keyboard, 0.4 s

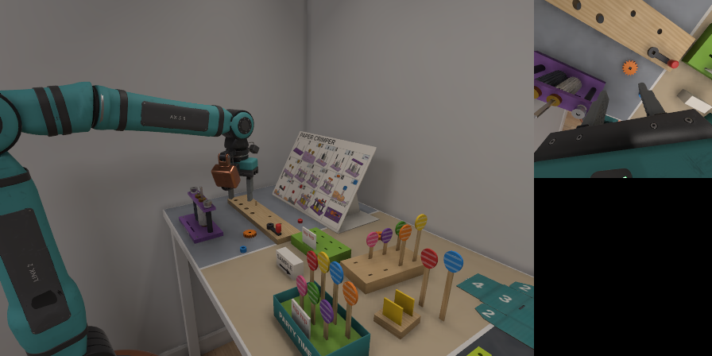R -95 343 888, 0 100 1, 94 0 -35, 53. Base. Camera 1281, -1 31 95, 100 4 0

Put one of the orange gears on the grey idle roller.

> d14 f45 s1 e5
